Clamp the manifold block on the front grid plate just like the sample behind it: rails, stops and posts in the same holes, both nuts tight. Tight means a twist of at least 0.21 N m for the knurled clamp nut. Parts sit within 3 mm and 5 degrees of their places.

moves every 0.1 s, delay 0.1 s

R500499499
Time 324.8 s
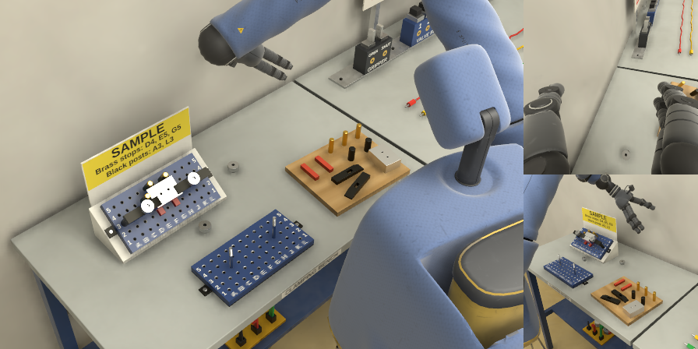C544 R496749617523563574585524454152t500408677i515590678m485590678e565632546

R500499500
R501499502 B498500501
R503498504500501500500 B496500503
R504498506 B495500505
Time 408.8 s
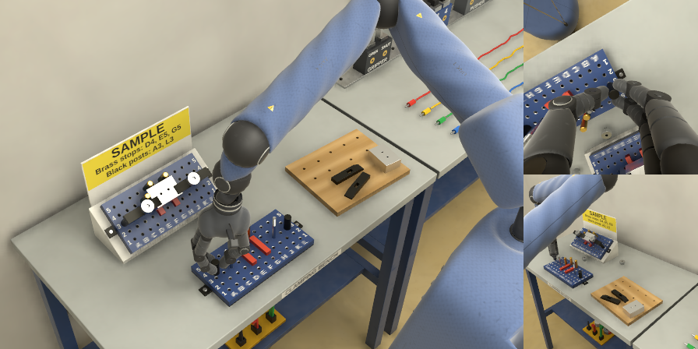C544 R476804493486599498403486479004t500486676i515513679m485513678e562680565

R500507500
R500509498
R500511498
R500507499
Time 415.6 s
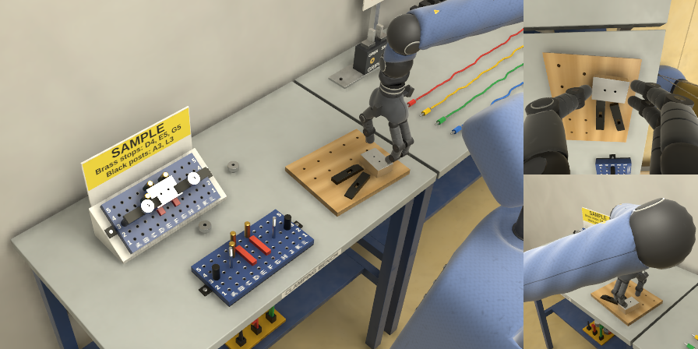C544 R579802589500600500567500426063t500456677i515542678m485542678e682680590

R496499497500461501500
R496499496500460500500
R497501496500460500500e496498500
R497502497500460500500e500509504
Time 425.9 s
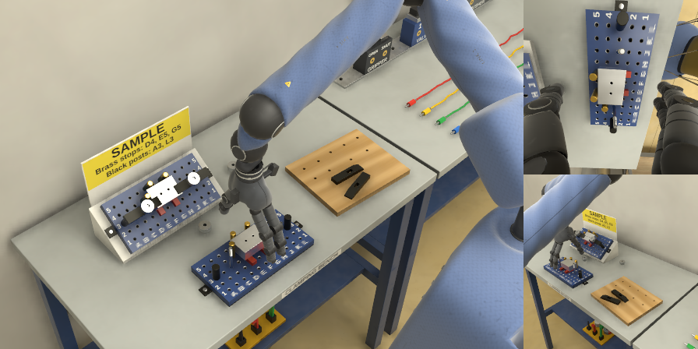C544 R494801515500600501567501426152t500408677i515590678m485590678e577670569

R523483512506499517500m500488500
R534486518509498520500t500510499i500490499m500489499
R543488524510497521500t500507499i500490499m500489499e566494525
R548492529511497518500t500507500i500489500m500488500e567497523
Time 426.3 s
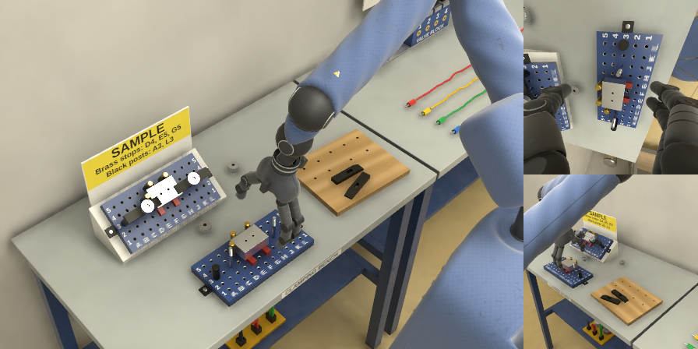C544 R504795522474596511566526429130t500422677i515575678m485574678e595665576

R551494532509497508500t500506500i500488500m500487500e563499519
R551496532506497498500t500507500i500487500m500487500e558501516
R550498533502496490500t500508500i500488500m500488500e557502513
R550500534500496487500t500508500i500488500m500489500e556504511
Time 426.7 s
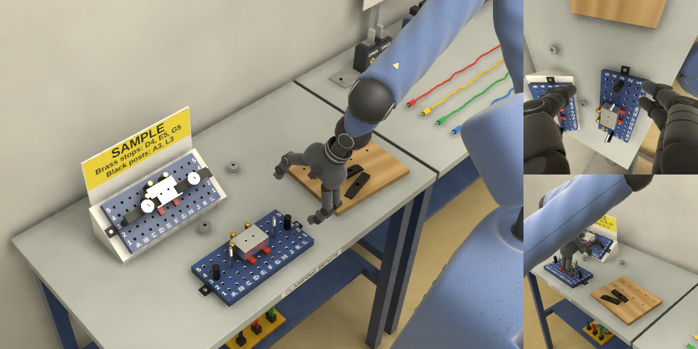C544 R526792536465592519567539436106t500431677i515560678m485559678e622664584

R551501534499496486500t500509500i500495500m500495500e555507510
R551503534498497487500t500509500i500495500m500496500e554510508
R551507535495497486500t500510500e551514507
R548512533493496484500t500499500i500499500m500499500e543517509
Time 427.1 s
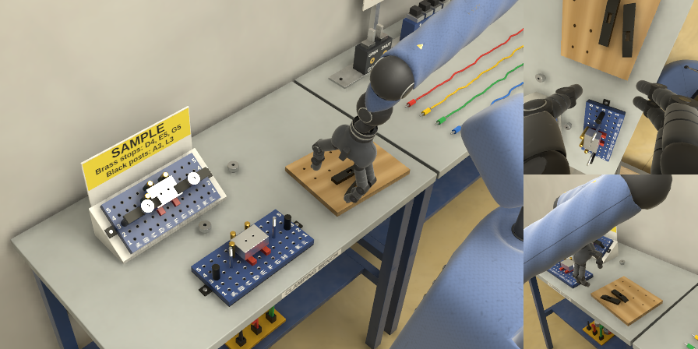C544 R548794550481597515576525440088t500441677i515552678m485551678e646666588

R542519530491497484500t500503500i500495500m500494500e530521510
R534526525490498486500t500503500i500499500m500499500e517523510
R521526516491498489500e503519509
R509521506494499492500t500504500
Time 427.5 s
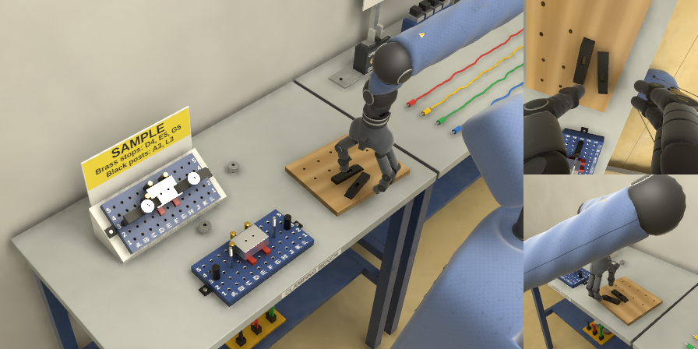C544 R566804562500600501581501442081t500445677i515549678m485548678e661674591

R502511501497500495500t500505500i500496500m500496500
R501503499t500502500i500501500m500501500
Ri500501500
hold
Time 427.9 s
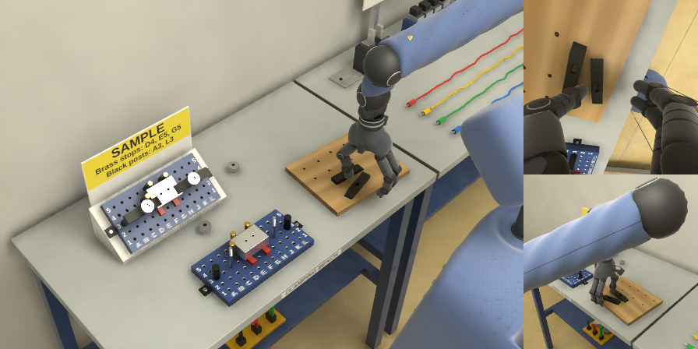C544 R567808563505600496582494442076t500449677i515548678m485548678e658678593

hold
hold
R498499498
R498498498
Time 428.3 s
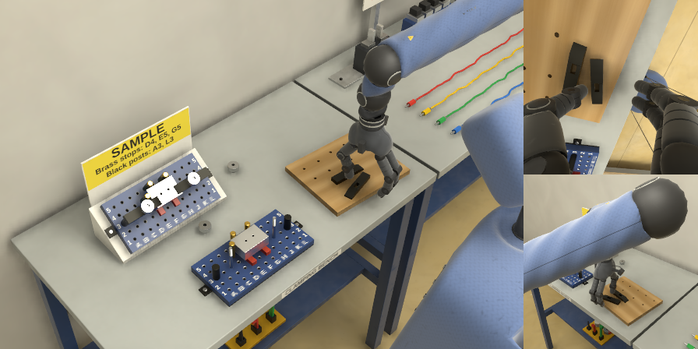C544 R567808563505600496582494442078t500449677i515549678m485549678e658678593

hold
hold
hold
R500503499
R501508499
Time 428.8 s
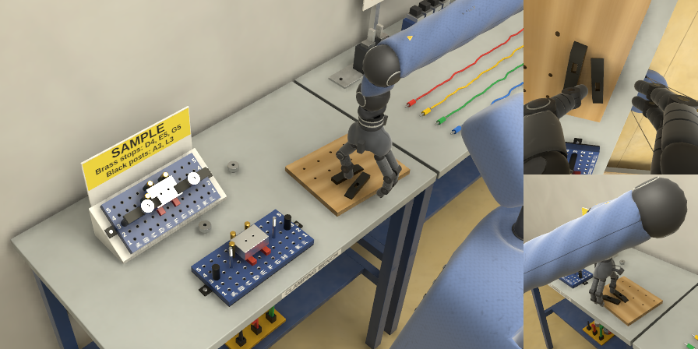C544 R567808563505600496582494442078t500449677i515549678m485549678e658678593

R501512498
R500512499
R498507502
R496501505
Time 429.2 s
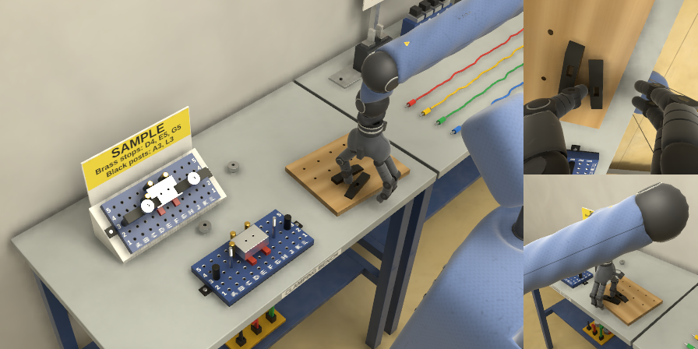C544 R567813563505600496582494442077t500450677i515549678m485549678e657681595

R494499508t500499500
R493499511
R493499512t500497500
R494499509t500503495i500496498m500496498e500501501
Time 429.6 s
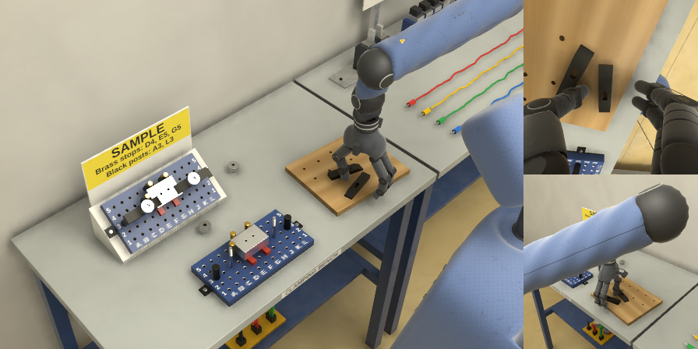C544 R565813568505600496582494443076t500451677i515549678m485549678e656682595

R497499501502500502500t500509490i500488487m500488487e504500500
R499498495503500504500t500512484i500487484m500487483e509501500
R501497494t500512487i500489486m500488486
Rt500508492i500490493m500490494
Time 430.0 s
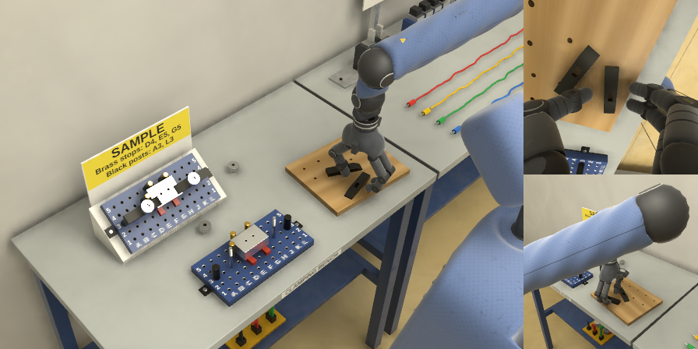C544 R564813568502600498582498443052t500462664i515536664m485536664e657681595

Ri500491497m500491498
Rt500503499i500496499m500494499
Rt500504500i500497500
Rt500497503i500499500
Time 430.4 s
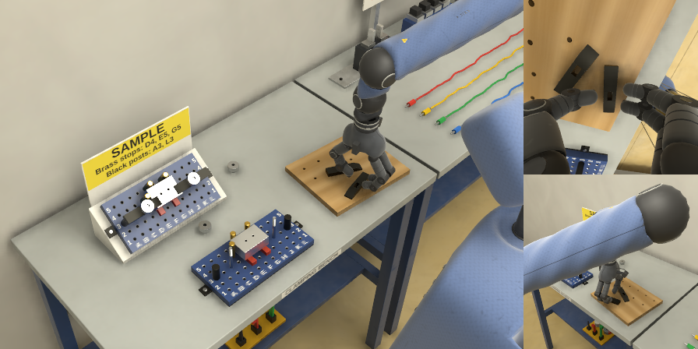C544 R564813568502600499582498443036t500469658i515528660m485527660e657681595

Rt500500501i500495499m500496499
Rt500503499i500499500m500499500
R500499499t500507497i500498499m500498499
R501499499t500504499i500501500m500501500
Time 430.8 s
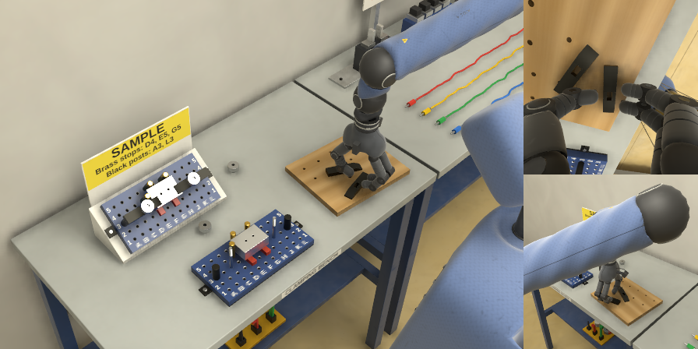C544 R564813568502600499582498443031t500471659i515525660m485524659e657681595

Rt500501500
Ri500501501m500501501
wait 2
R499504498
R499510498
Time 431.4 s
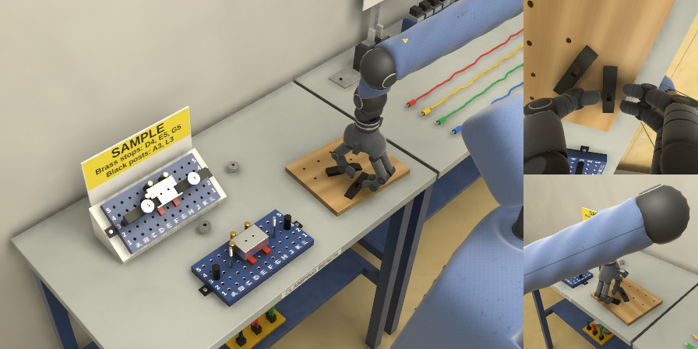C544 R564813568502600499582498443030t500473658i515526660m485525660e657681595

R499512498
R500510499t500505500i500496500m500496500
R500506499i500495500m500495500
Rt500505500i500495500m500495500
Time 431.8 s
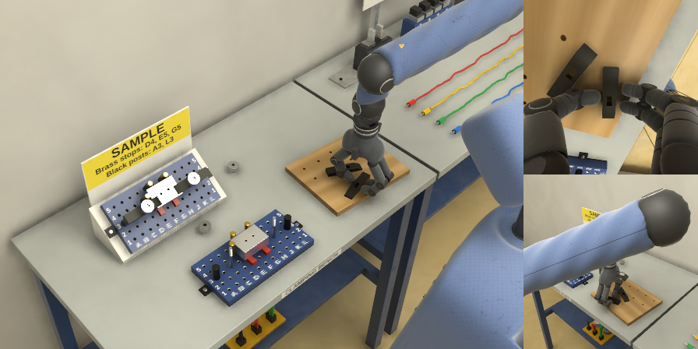C544 R564818568502600499582498442028t500474658i515525660m485525660e656684596

Rt500498500i500495500m500495500
R500499498i500495500m500495500
Ri500498500m500500499
Rt500503499i500498499m500498499
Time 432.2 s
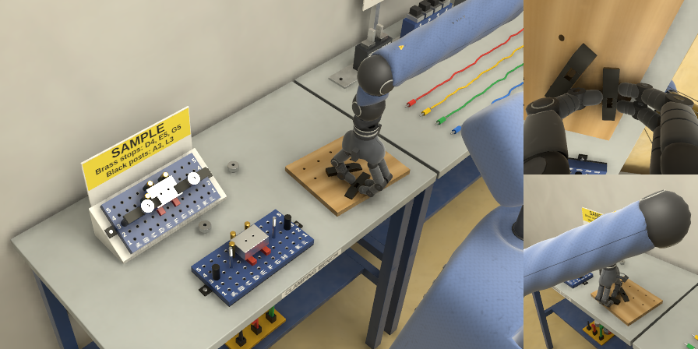C544 R564819568502600499582498443021t500475659i515519661m485519660e656685597

Rt500507497i500496497m500496497
Rt500509496i500494496m500494497
hold
Rt500508497i500493498m500493498
hold
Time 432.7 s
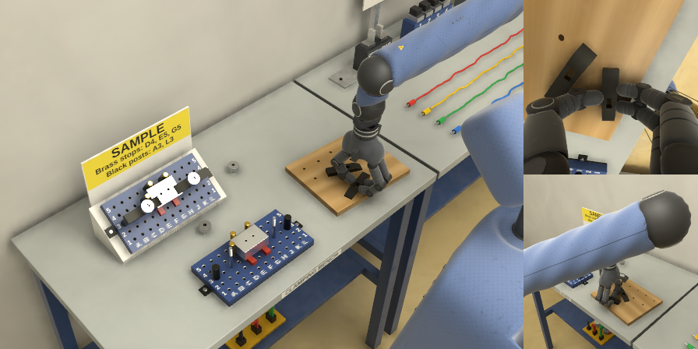C544 R564819568502600499582498443018t500477658i515518660m485518659e656685597

hold
R500496498i500493497m500493497
R500494499
R500490499
R499485498501500501500e506492496
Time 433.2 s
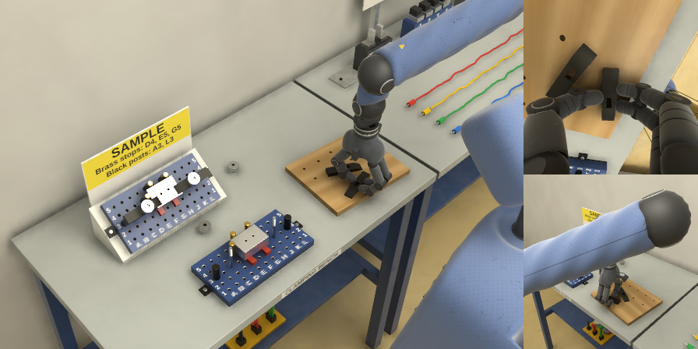C544 R564817568502600499582498443018t500477658i515518660m485518660e656684596

R499477497505500504500
R497469495509501507500
R490459487512503511500
R480454479513504513500e505474487
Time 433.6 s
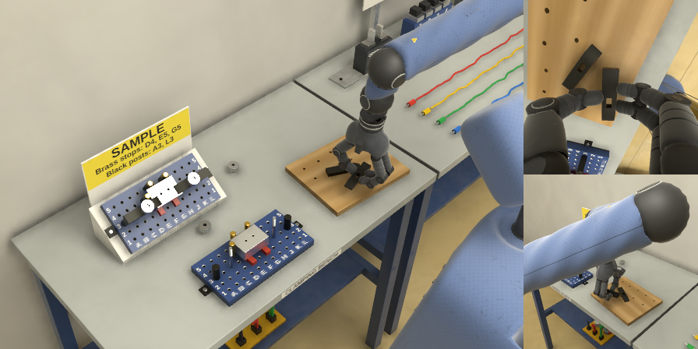C544 R563807567494600507581509442018t500477658i515518660m485518660e660679594

R468460470509504513500e485472486
R458471464505504511500e468477490
R453481461502505510500e457484493
R452490460499505509500e452490494
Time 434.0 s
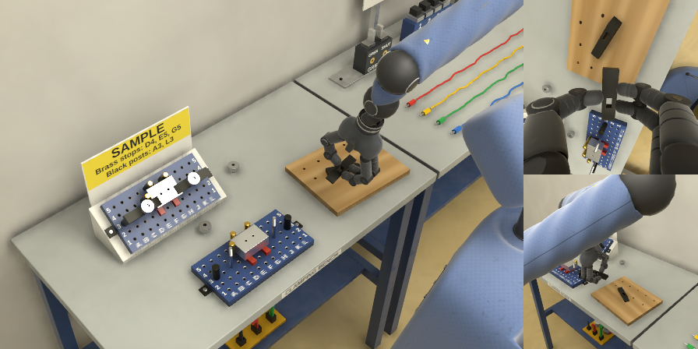C544 R547792555478595521573530439018t500477658i515518660m485518660e653667588

R453496459497504508500e451495495
R452499459496504507500e448499494
R453502461492504498500e444501492
R453505464487503489500e440505490
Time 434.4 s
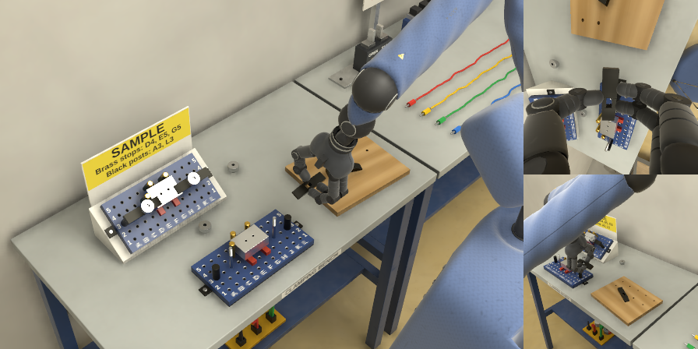C544 R527791538470594519566534433018t500477658i515518660m485518660e629662584

R459509470486503483500e441509490
R468512476487502482500e445514490
R480512484491501485500
R490510492494500489500
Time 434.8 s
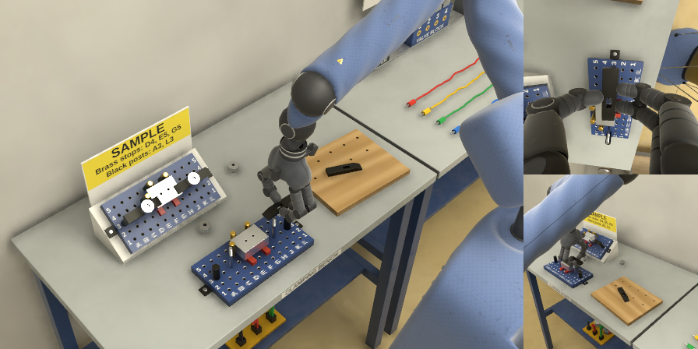C544 R512796527495600502567505426018t500477658i515518660m485518660e603664579

R497505496497500495500
hold
R500499499
hold
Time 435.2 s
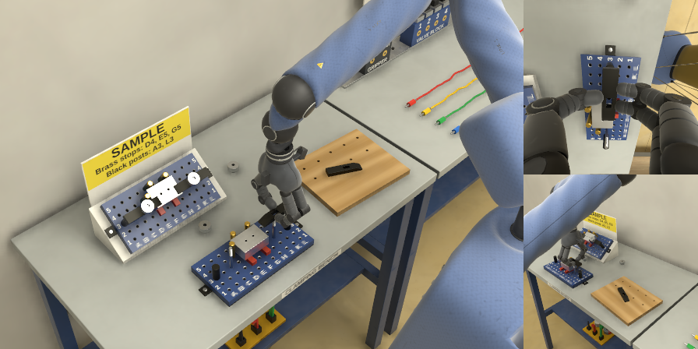C544 R510799525501600498567497426018t500477658i515518660m485518660e595667577

hold
hold
R500500498
R500501498
R499504498
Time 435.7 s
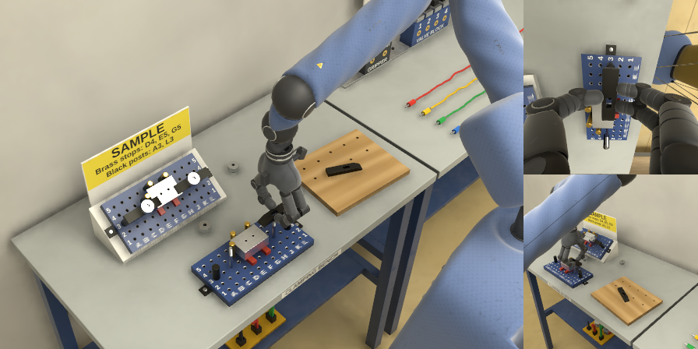C544 R510799525501600498568498426018t500477658i515518660m485518660e595667578

R499507498
R500513498
R500517499
R500515499
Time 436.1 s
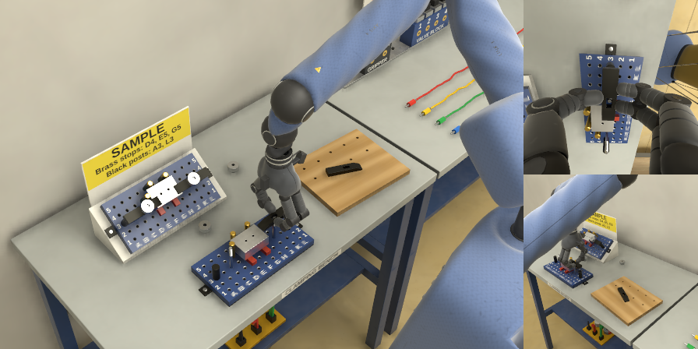C544 R510803525501600498568498426018t500477658i515518660m485518660e593670578

R500508499
R500503498
hold
hold
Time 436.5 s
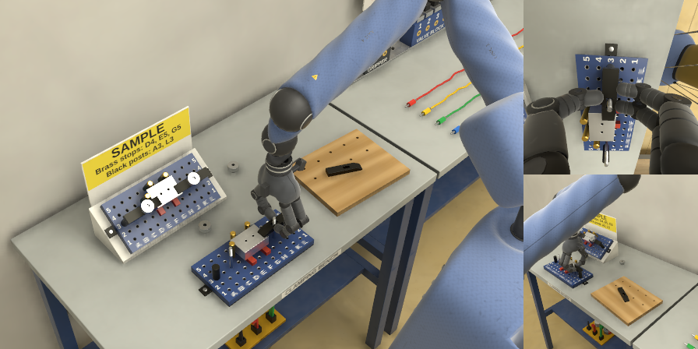C544 R510808525501600498568498426018t500477658i515518660m485518660e592673580

Rt500506498i500495498m500495498
Rt500502499i500498499m500498499
Rt500499500i500501500m500501500
Rt500498500i500502500m500502500
Rt500497500i500503500m500503500
Rt500496500i500504500m500504500
Rt500495500i500507500m500506500
Rt500498500i500505500
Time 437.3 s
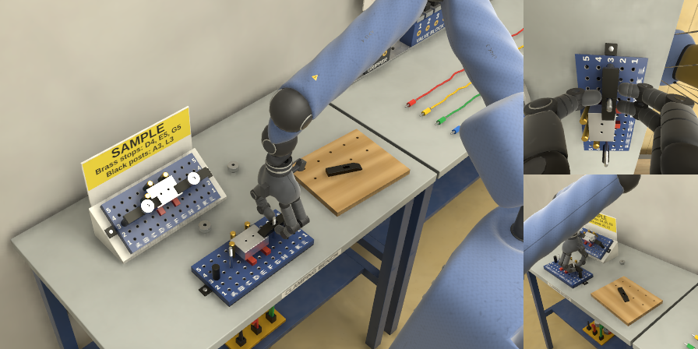C544 R510808525501600498568498426025t500474658i515521660m485521660e592673580

hold
Rt500501500
R500497499
R500489499501501501500
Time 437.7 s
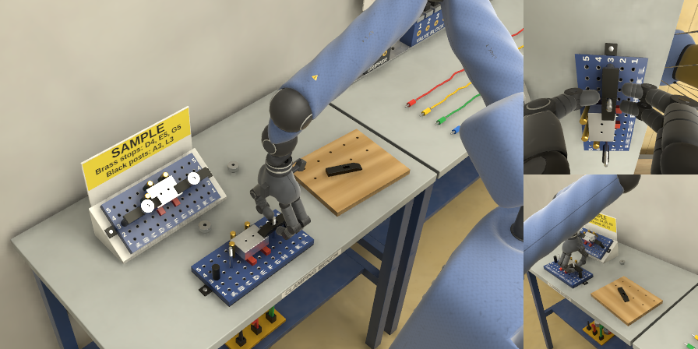C544 R510808525501600498568498426032t500472658i515526660m485526660e592673580

R501481500502501504500e513487498
R506478505505502510500
R513480512508503515500
R520484521510504519500
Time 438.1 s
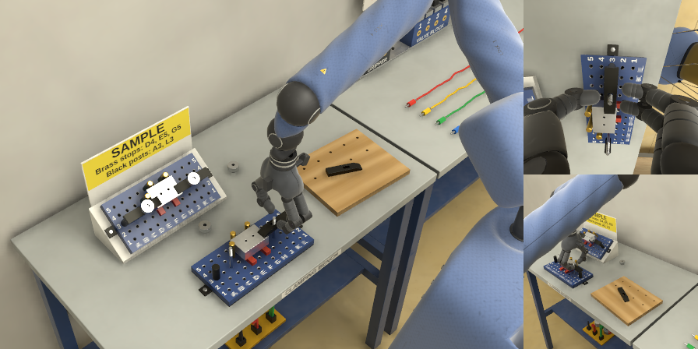C544 R511802526494600502566505425031t500472658i515526660m485526660e598668579

R525488527511505520500t500501500
R530492533511507518500e556502516
R533494538510509515500e555504514
R534496542507510509500e555507513
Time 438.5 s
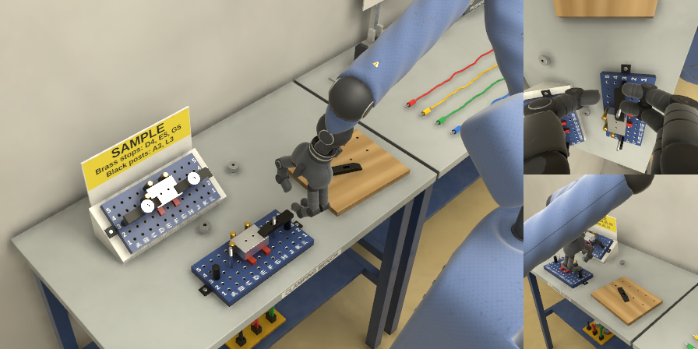C544 R521797538468593518555533424031t500473658i515526660m485526660e620666585

R535498544503511503500e554510512
R535500545501511500500e552512510
R536502545500511498500e550514508
R535507544498511495500e547516508
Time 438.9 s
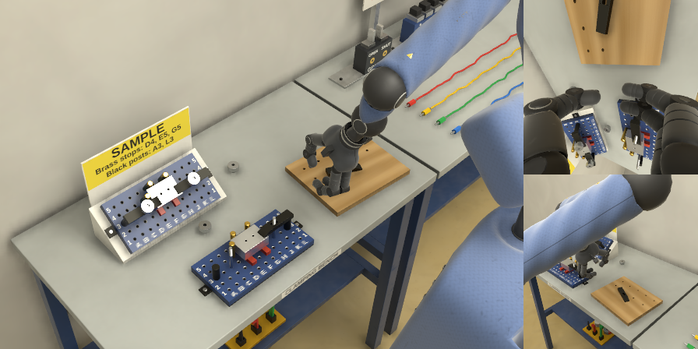C544 R536796557464589528540542418031t500473658i515526660m485526660e643670590

R532511542494511492500e540518507
R526516538489509488500e527518507
R521521531485507485500e511517507
R514524521483505485500e496517508
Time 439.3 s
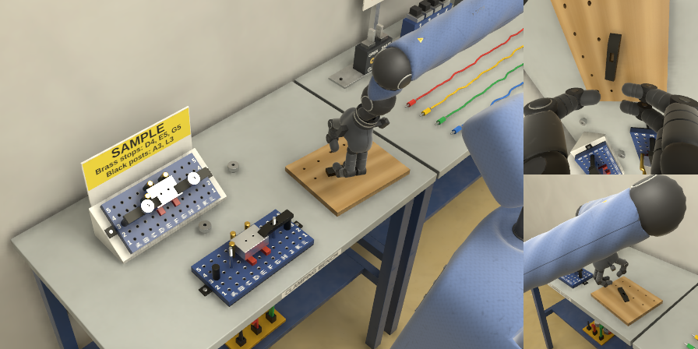C544 R550801575478595524531530410031t500473658i515526660m485526660e660677592

R507524513484504487500e485515508
R503519506488503489500
R500512501492502493500
R500505499496501496500
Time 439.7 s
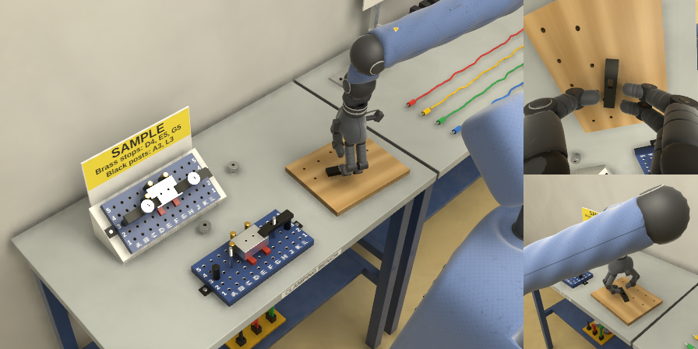C544 R555811582497600502528503404031t500473658i515526660m485526660e655682595

R501501499499500499500
hold
hold
R499504499
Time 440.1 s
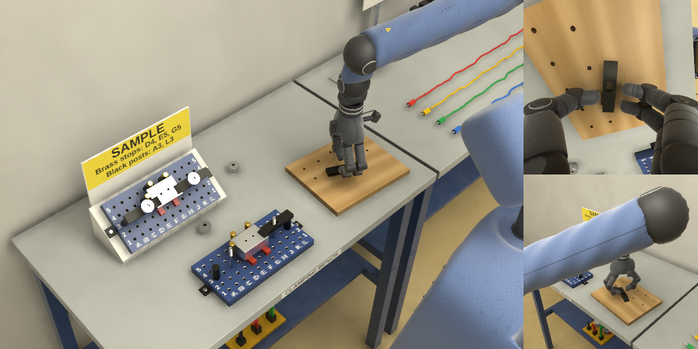C544 R555813582500600498528498404031t500473658i515526660m485526660e654683596

R498509499
R499512499
R500510499t500504500i500495500m500496500
R500506499t500505500m500495500
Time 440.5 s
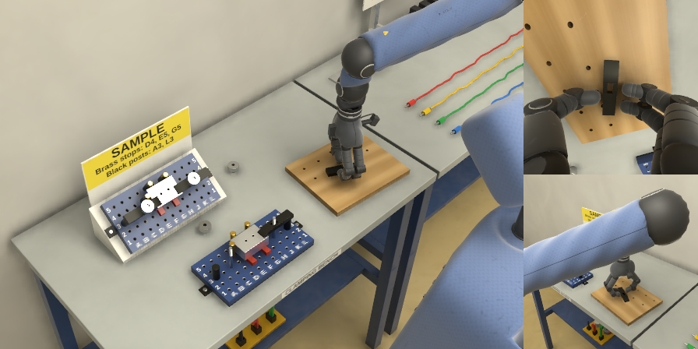C544 R554817582500600498528498404031t500473658i515526660m485526660e652685597

Ri500495500m500495500
Rt500503500i500495500m500495500
Rt500497500i500495500m500495500
Rt500498500i500499500m500499500
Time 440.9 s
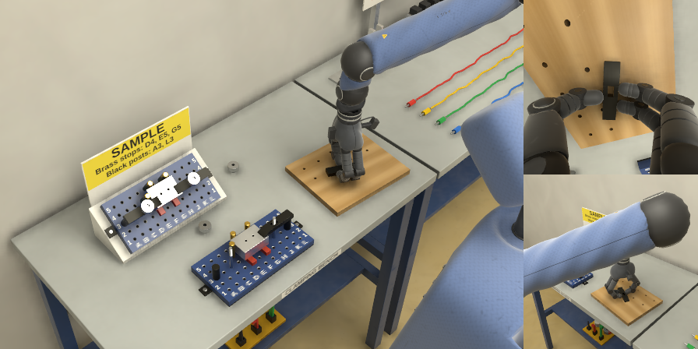C544 R554818582500600498528498404021t500477659i515520661m485520661e652687597

Rt500502498i500498498m500498498
Rt500507497i500496497m500497498
R500499499t500508496i500494496m500494496
Rt500507497i500494497m500494497
Rt500507497i500493497m500493497
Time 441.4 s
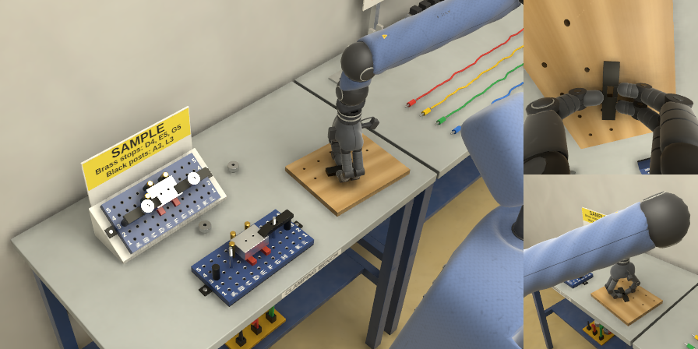C544 R554819582500600498528498404019t500478657i515519660m485519659e652687597

hold
hold
R500496499t500508497m500494498
R500494499
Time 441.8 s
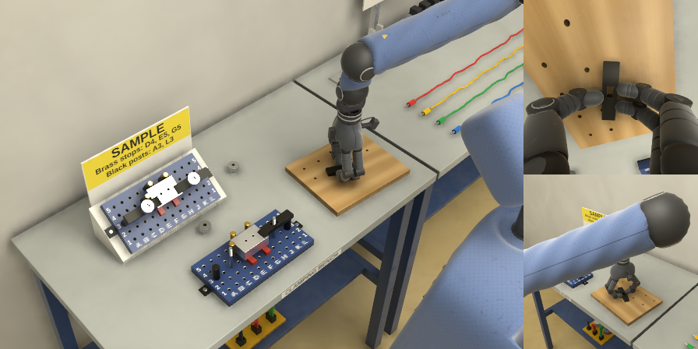C544 R554819582500600498528498404018t500478658i515518659m485518659e652687597

R500490498
R499485498501500500500
R499478497504499503500e509488494
R497471493508499506500
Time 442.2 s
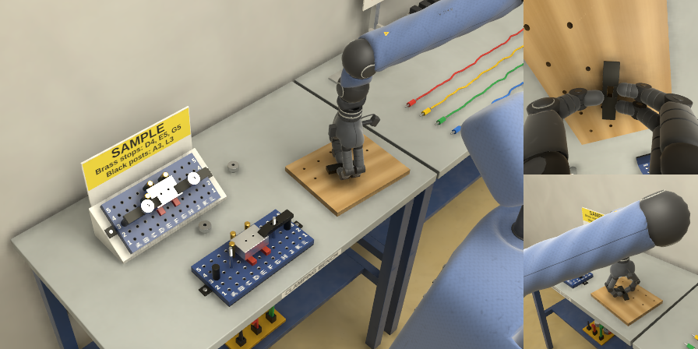C544 R554815582500600499528499404018t500478658i515518660m485519660e653685597

R490463483513497510500
R481459473516496513500
R473464463515495514500e493478490
R467472457512494513500e479479491
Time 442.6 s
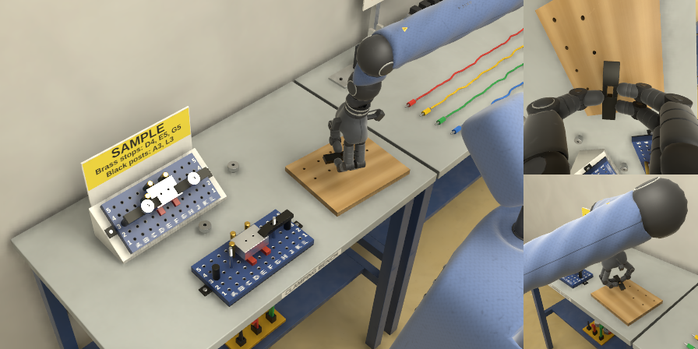C544 R550801577486598516530519407018t500478658i515518660m485519660e657676593

R462480455508493510500e468484493
R461486454504492507500e462487493
R461491453501491504500e459490493
R461492452499491503500e456492492
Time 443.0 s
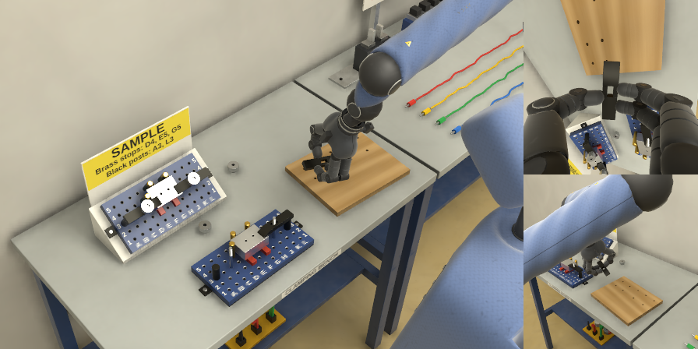C544 R534792559470592526535536414018t500478658i515518660m485519660e642667588

R460495452498492502500e454495492
R460497453498491501500e454498491
R461499453498491501500e454501489
R460499453498491500500e454502488
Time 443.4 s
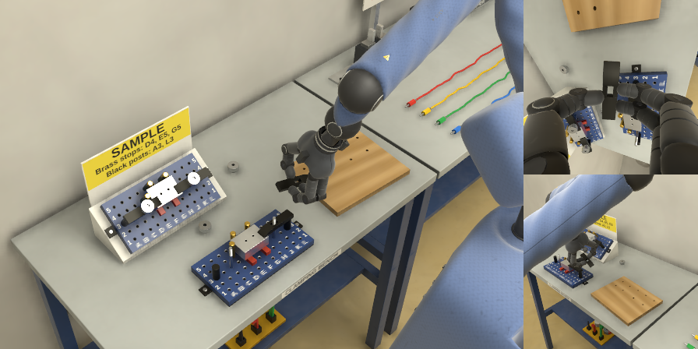C544 R517791539465591521545536418018t500478658i515518660m485519660e620663583

R460500453496492497500e452502485
R459501453495493493500e449503482
R458502452493493488500e443505477
R459505454493493484500e440508473
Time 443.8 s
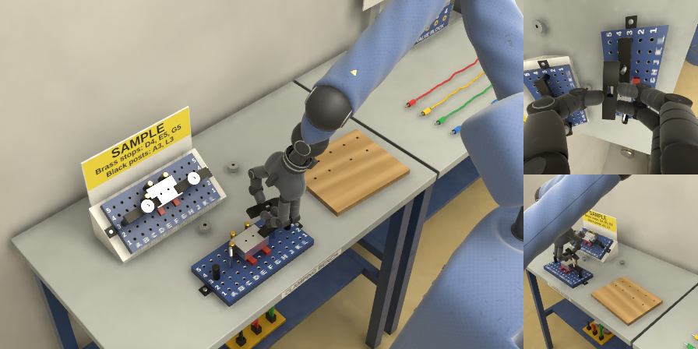C544 R500791519467594512556530422018t500478658i515518660m485519660e597662575

R463507460493494482500e440510470
R470510467494496483500e445513471
R480512477496498486500e458514478
R489512486498499491500e471513485
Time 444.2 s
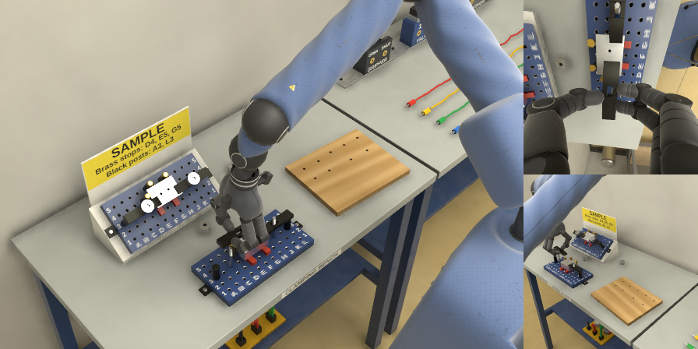C544 R484795502492600501566506426018t500478658i515518660m485519660e572665562

R496507494499499496500e486508493
hold
hold
R500498498
